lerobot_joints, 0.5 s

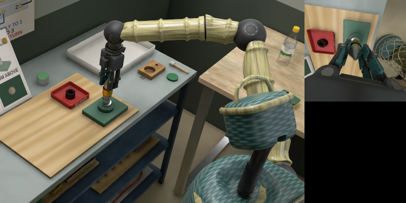R joints 129 25 53 89 -54 -75 -48, 800 -89 167, 0 1 -100, -100 -9 0, 33. Torso joints 513. Camera -334 827 1276, 54 -56 -63, -62 -77 16
{"j1.pos": 128.9, "j2.pos": 25.2, "j3.pos": 52.8, "j4.pos": 89.1, "j5.pos": -53.7, "j6.pos": -75.3, "j7.pos": -47.8, "grip.pos": 29, "t1.pos": 512.5}

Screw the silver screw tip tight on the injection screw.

{"j1.pos": 135.3, "j2.pos": 19.5, "j3.pos": 41.3, "j4.pos": 89.0, "j5.pos": -43.4, "j6.pos": -68.7, "j7.pos": 10.2, "grip.pos": 21, "t1.pos": 511.2}
